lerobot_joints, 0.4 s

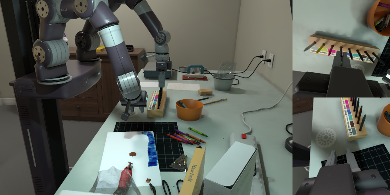R joints 20 17 56 85 54 55 -155, 380 -146 70, 0 71 -70, 100 0 -1, 30. L joints -16 31 15 95 0 38 16, 463 77 109, 0 0 -100, 0 -100 0, 6. Torso joints 631. Base. Camera 539 -1031 442, -13 93 -34, 99 13 -1
{"right_j1.pos": 19.9, "right_j2.pos": 17.1, "right_j3.pos": 56.3, "right_j4.pos": 85.4, "right_j5.pos": 54.1, "right_j6.pos": 55.4, "right_j7.pos": -155.2, "right_grip.pos": 32, "left_j1.pos": -15.6, "left_j2.pos": 31.4, "left_j3.pos": 15.0, "left_j4.pos": 95.3, "left_j5.pos": -0.4, "left_j6.pos": 38.2, "left_j7.pos": 16.1, "left_grip.pos": 7, "t1.pos": 631.1, "forward.pos": 0.0, "left.pos": 0.0, "turn_left.pos": 0.0}

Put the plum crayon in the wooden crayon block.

{"right_j1.pos": 19.9, "right_j2.pos": 17.1, "right_j3.pos": 56.3, "right_j4.pos": 85.4, "right_j5.pos": 54.1, "right_j6.pos": 55.4, "right_j7.pos": -155.2, "right_grip.pos": 32, "left_j1.pos": -15.5, "left_j2.pos": 32.5, "left_j3.pos": 15.8, "left_j4.pos": 95.2, "left_j5.pos": -0.4, "left_j6.pos": 36.5, "left_j7.pos": 16.0, "left_grip.pos": 4, "t1.pos": 631.1, "forward.pos": -0.1, "left.pos": 0.0, "turn_left.pos": 0.0}
